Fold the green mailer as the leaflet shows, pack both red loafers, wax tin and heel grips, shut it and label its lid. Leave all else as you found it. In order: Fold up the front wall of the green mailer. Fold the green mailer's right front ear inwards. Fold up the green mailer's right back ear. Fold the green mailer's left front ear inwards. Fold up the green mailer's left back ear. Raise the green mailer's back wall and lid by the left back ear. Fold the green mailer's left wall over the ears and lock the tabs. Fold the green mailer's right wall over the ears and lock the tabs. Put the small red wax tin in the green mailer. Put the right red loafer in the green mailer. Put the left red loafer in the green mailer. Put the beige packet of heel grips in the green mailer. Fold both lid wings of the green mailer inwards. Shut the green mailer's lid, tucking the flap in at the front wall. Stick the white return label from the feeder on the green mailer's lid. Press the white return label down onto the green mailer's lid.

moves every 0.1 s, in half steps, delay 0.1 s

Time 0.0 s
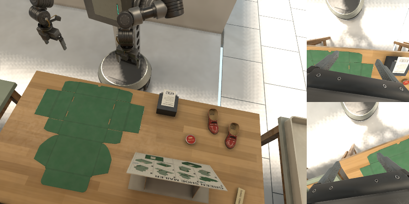C562 R365732462500600500594500466110e332658514 L474735435500600500594500466110e529656463

hold
R500496500 L500496500
R500490500e500490500 L500490500e500490500
R500478500e500478500 L500478500e500478500
R501468502e499468498 L500468503e500466500
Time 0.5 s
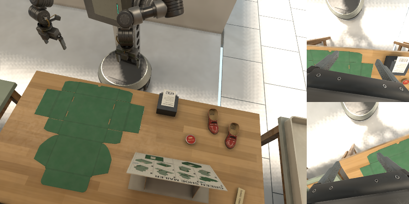C562 R365730462500600500594500466110e333657514 L474734435500600500594500466110e529655463

R500458503e500460500 L500458503e500460500
R498452501e501454502 L500450500e498456501
R500448500e503452503 L500448500e500454503
R500450500e503454500 L500450500e500454503
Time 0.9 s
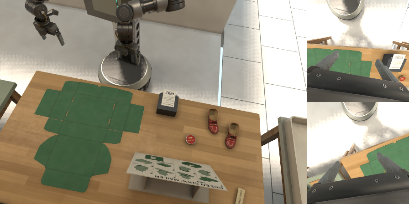C562 R365720462500600500594500466110e333646514 L474723435500600500594500466110e529645463

R500454500e501456502 L500456500e500456500
R500460500e500458500 L500460500e499458498
R500460500e500458500 L500460500e500458500
R500460500e499460498 L500460500e500460500
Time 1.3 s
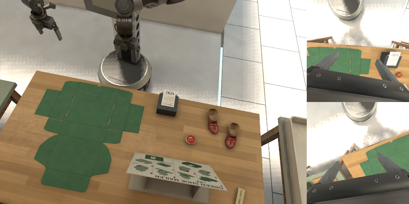C562 R365712462500600500594500466110e333639515 L474715435500600500594500466110e529638463

R500456500e500458500 L500456500e500458500
R500458500e500458500 L500458500e500458500
R500458500e500458500 L500458500e500458500
R500460500e499458498 L500460500e500458500
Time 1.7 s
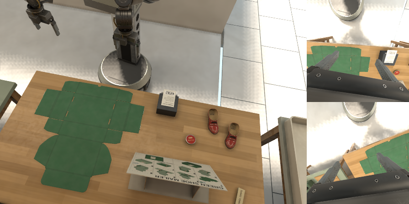C562 R365703462500600500594500466110e333631515 L474707435500600500594500466110e529629464

R500458500e500458500 L500458500e500458500
R500460500e500460500 L500460500e500460500
R500458500e500460500 L498458501e500460500
R501458502e500458500 L498458501e500458500
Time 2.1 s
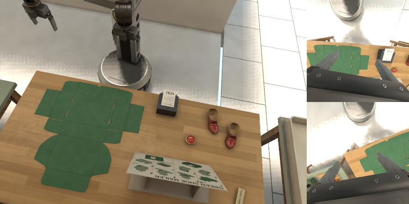C562 R365693462500600500594500466110e333620514 L474697435500600500594500466110e529618464

R501458502e500458500 L500458500e500458500
R500458500e500458500 L500460500e502458499
R500458500e499458498 L500458500e502458499
R500456500e500456500 L500456500e500456500
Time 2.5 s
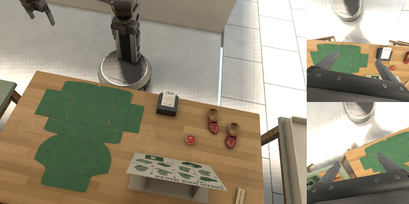C562 R365686462500600500594500466110e333613514 L474689435500600500594500466110e529612463

R498458501e500458500 L500458500e500458500
R498466501e497462500 L501464502e500462497
R500476500e495470497 L501474502e502468496
R500486500 L500486500
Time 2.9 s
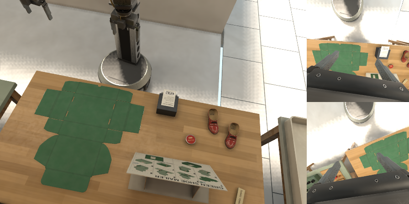C562 R365678462500600500594500466110e333605514 L474681435500600500594500466110e529603463

hold
hold
hold
hold
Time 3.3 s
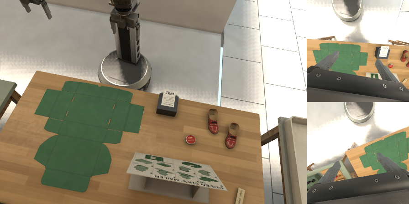C562 R365677462500600500594500466110e332603514 L474680435500600500594500466110e529601463

B500500501
B501500507
B504500519
R503500497 B507500533
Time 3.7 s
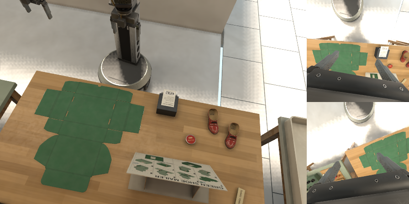C562 R366677461500600500594500467110e333603513 L475680436500600500594500467110e529601463

L504502499 B510500546
L506502498 B512501557
B514501567
R503498500 B516501573
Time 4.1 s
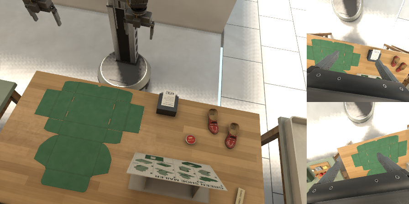C562 R385677444500600500599500483110e343603489 L496680438500600500599500484110e546601475

L503500503 B517501576
B517501578
B517501579
B516501573
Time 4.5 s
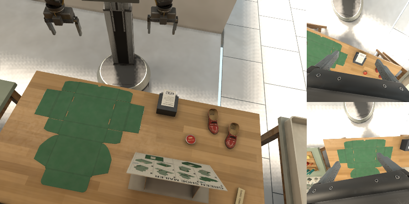C562 R413677427500600500600500506110e363603462 L523680446500600500600500506110e563601493

L501498502 B514501568
B512501558
B510501548
L496498501 B508501535
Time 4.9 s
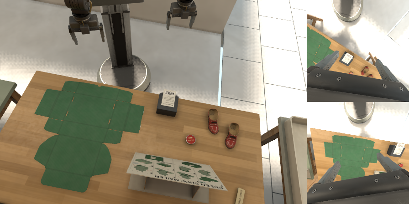C562 R436677419500600500598500522110e378603448 L542680456500600500598500522110e572601507

R496500501 B505500523
L495498497 B503500508
R494500500 B507500491
B516500474
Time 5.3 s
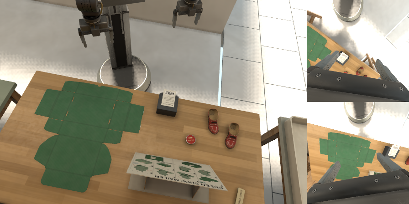C562 R444677417500600500596500527110e387603441 L547680459500600500596500527110e576601514

L496500495 B527499458
R496506490 L497504487 B537498444
R495506488 B544498434
L495502488 B548497430
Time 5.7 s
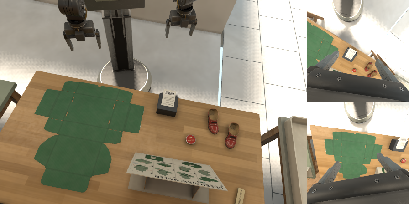C562 R428676407500600500599500514110e376603438 L536680434500600500599500514110e573601490

B549497428
B546497431
B542498438
B535498447
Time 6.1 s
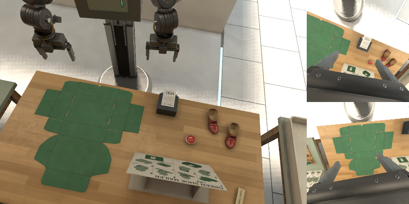C562 R399677392500600500600500492110e354603434 L510680394500600500600500492110e557601435

R503498503 B526499461
L505500506 B515499477
R505496506
R508494509 L508496512
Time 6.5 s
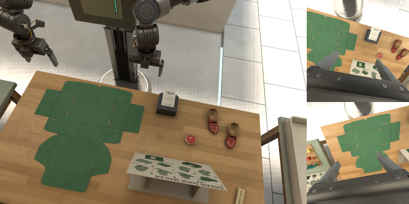C562 R388677388500600501599500484110e347603434 L499681381500600501599500484110e549601420

hold
hold
hold
hold
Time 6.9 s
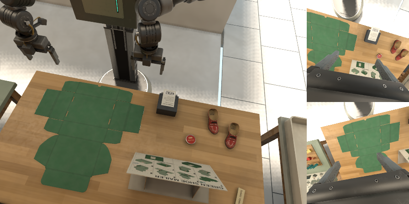C562 R389676389500600500599500484110e347603434 L501680383500600500599500484110e550601421

L499500498
hold
hold
hold
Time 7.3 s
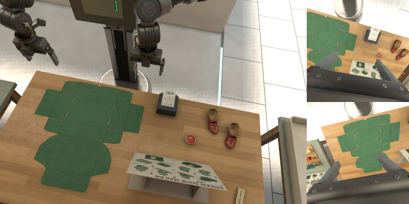C562 R389677389500600500599500484110e347603434 L501680383500600500599500484110e550601420

R508548491499476498495e501510492 L475536514500520503488
R515594481499452496490e500532476 L450572528500540506475
R518618479498440494500e498552464 L439590537498548507500
R520616477496438495496 L439588537498548507467
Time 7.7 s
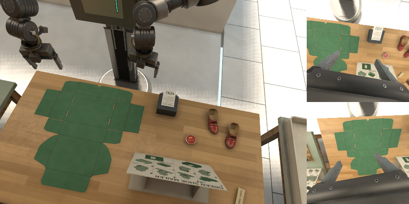C562 R392692386502600500599498511100e347608430 L493692388497600500593503463092e548606416

R520616480496438495500 L439588540498548507500
R521616482496438495495 L439588540498550507484
R520614480495440494500e514566464 L439586540498550507500e456546453
R520614480495440494495e518564466 L441586539499548508488e450548456
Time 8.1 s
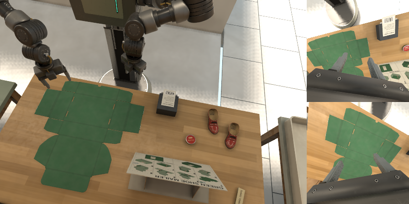C562 R396713382505600499587496548091e348619423 L482708395493600500577505436061e543613408

R520616480493440495500 L441588539498548507500
R520614480492440497495 L441586539497548508487
R520612480492440497500 L441586539497548508500
R520612480493440495495e521588476 L441586539494548508488
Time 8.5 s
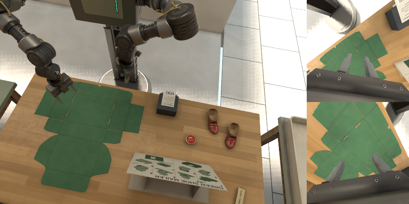C562 R400737378509600498558496581081e353634416 L469726403489599502550507414036e532624398

R520614480493444495500e517602480 L441586539494548508500
R517614483492450497500e518600484 L441586539494548508488
R511616488495464497500 L441586539494546508500
R508614493496478498500 L442586540492546507488
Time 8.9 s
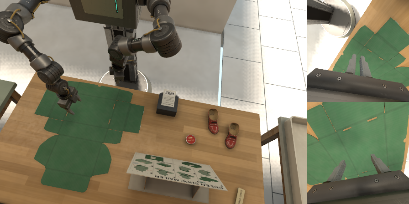C562 R404761374513599498523499597076e357653412 L457745411484599502516505401012e518640391

R503596497 L445584540493542504500e424578492
R500576500e508574506 L446584545494536500500e415574500
R498548501e501554507 L447582549496526493500e393570509
R498528501e500534506 L448580553495514486500
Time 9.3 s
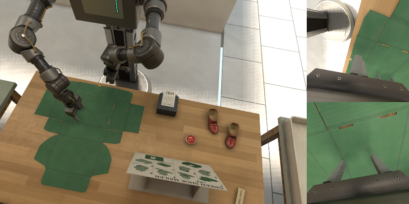C562 R404781374514599498517500599076e362673412 L444765421485599503486501401000e496661390

R499516498 L451580556494506478500
R500516503 L458572555495500476500e384582543
R500510500 L475544535495498483500e433562532
L492516515
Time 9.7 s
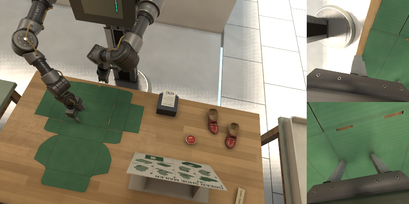C562 R404783374514599497517500598076e362676413 L436778431499600501484500401000e476672395

hold
hold
L500500497
hold
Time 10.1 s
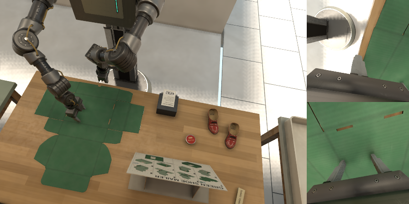C562 R404783374513599498517500598076e363676413 L436779432500600500485500401000e473676397

R503508500 L500506497500500497500
R503512500 L500514494500498494500e495520507
R503516500 L499522493499496493500e491528511
L498526491498494491500e491530511
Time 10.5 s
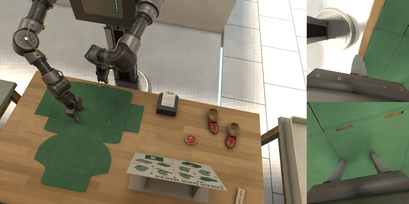C562 R404783374513599498517500598076e363676413 L436782431503600499486500401000e472679398

L498522486499496493500e492524509
L495510476e501508502
L496500474501500507500e523498490
L498494486503500521500
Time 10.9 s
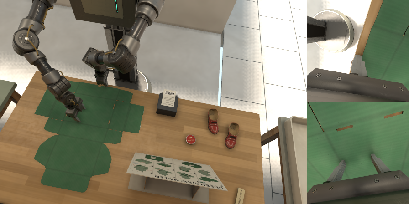C562 R404783374513599497517500598076e363676412 L435784428505600500487500401000e473682399

R501516502 L499484487501500531500
R501516502 L499478487498502534500
L497472484491506532500
L495466483484510530500
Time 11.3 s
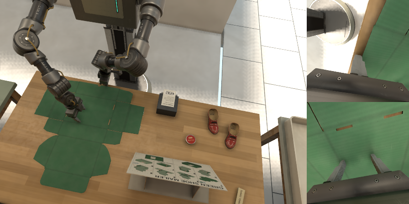C562 R404783373513599497518500598075e363676412 L435780427483599499485496401000e489682394

L495460476477510525500
L494458468472508519500
L493458461471506512500
L489462454474502504500
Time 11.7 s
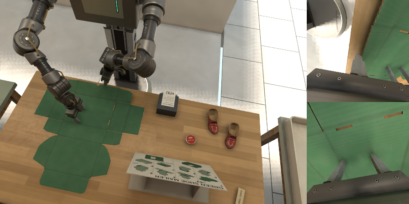C562 R404783373513599497518500598075e363676412 L435773423470594484481478404000e494679392

L488466444479498500500e469454498
L490476434485494498500e479456497
L495488430490494495500e502474496
L499498426496494495500e522486494
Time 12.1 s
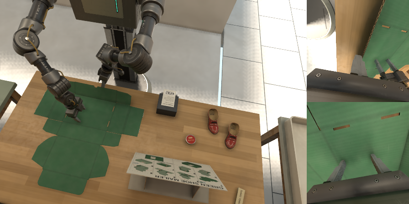C562 R404783374513599498517500598076e363676412 L433767414472592474482468407000e490672391

L505506424e533490495
L506514425499498498500e537498494
L506524431
L505534439
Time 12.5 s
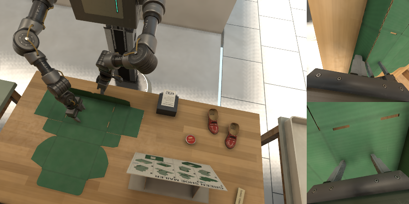C562 R404783374513599497518500598076e363676412 L434769399474592473483468407000e497671390

L508542448
L509544455
L508538469
L507524481
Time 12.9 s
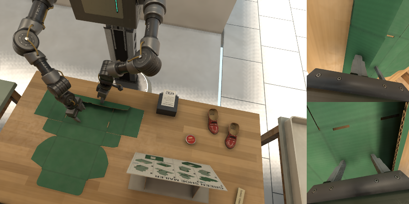C562 R404783374514599497518500598076e363676412 L434775391473592473483467407000e501675390

L509518486
hold
L518502500502498499500
L537474521503500503500e537476494
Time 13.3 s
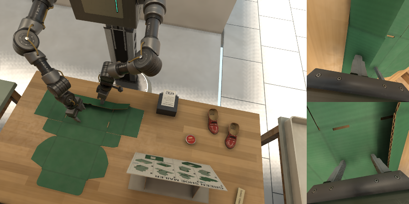C562 R404783374514599497518500598076e363676413 L434776391472592472483467407000e501676391

L558458542502502509500e567470494
L567460558502504514500e594484500
L577480560508504515510e617504512
L587500551512504511508e630516524
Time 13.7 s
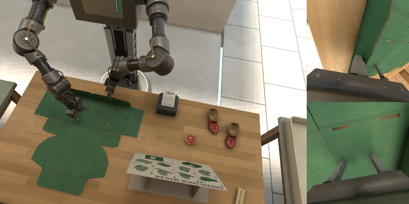C562 R404783374513599497518500598076e363676412 L448768402464590476484468407000e520672391

L594514540515504508531e643532542
L597524535515502505500e647540555
L578520519514502504540
L544510499510502502530
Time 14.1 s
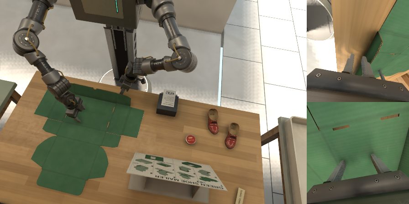C562 R404783374513599498518500598076e363676412 L467772409460591485483477404037e548678400

L503500479506500500528
L476496470
L460494469500500500505
L450492470500500500500
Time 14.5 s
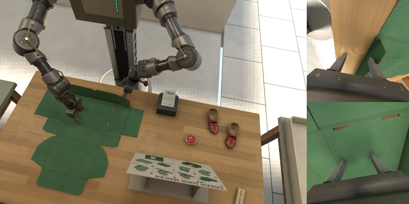C562 R404783374513599497518500598076e363676412 L464771405460591487483479404070e546677399

L442492474500500500495
L438492477
L438496487500500500482e436496479
L444500496e442498482
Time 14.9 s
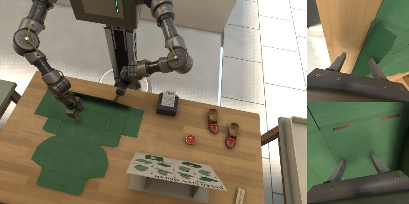C562 R404783374513599497518500598076e363676412 L453769401460591487484479404054e534676394

L451502505500502500479
L460504512
L468504518500500500479
L473506521
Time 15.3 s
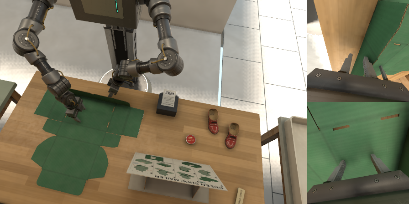C562 R404783374513599497518500598076e363676412 L445770403460591487483479404019e525677392

L479504516
L490504506
hold
hold
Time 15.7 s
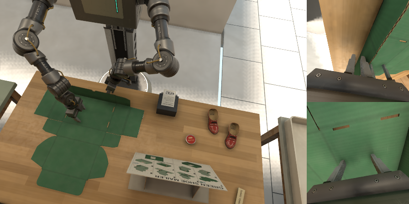C562 R404783374513599497518500598076e363676412 L442770406460591487483479404016e521678392

L500502497501500502493
hold
L500500497500500500500
hold
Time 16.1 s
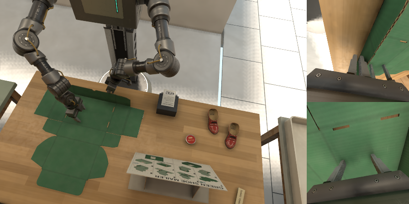C562 R404783374513599497518500598076e363676412 L442770406460591487484479404008e522678392

L499494493500500500509
L501486486
L503464482500500500530
L505438485499500498500e504440489
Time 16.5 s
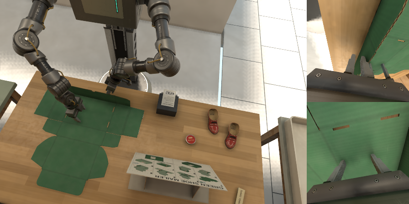C562 R404783374513599497518500598076e363676412 L442767404460591487483479404030e523675392

L509428468493498495510e494424490
L514438440485496489500e488426489
L520456416481496485484e485436492
L526476403480496483500e486450496
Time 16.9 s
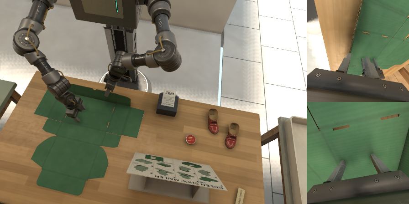C562 R404783373513599497518500598076e363676412 L445754393466591478484472406040e521661390

L535496400481494482474e492474499
L542514399485494483500e504496502
L546528404490494485486e508508501
L549536407491494487500e510514499
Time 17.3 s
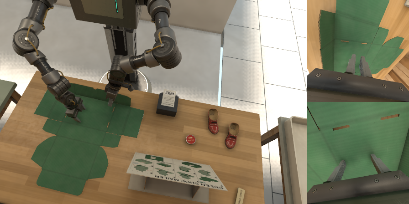C562 R404783373513599497518500598076e363676412 L453756373477592468483464408006e521658390

L548542410491494489494e508518501
L547550414492494491500e504528502
L542552415492494491500e496534501
L541560419494496490500
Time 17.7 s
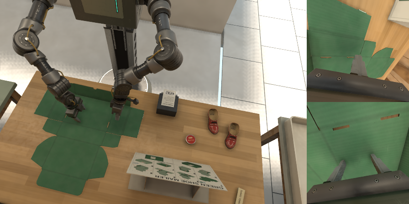C562 R404783373513599497518500598076e363676412 L463765355486591462485460410000e522663390

L538562422492496491500
L541564422492496491500e490564506
L532550440495496494500e497554508
L516526470
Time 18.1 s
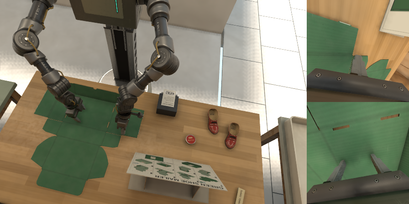C562 R404783373513599497518500598076e363676412 L471776341492590458484457411000e520672391

L502506490
L497502500
hold
hold
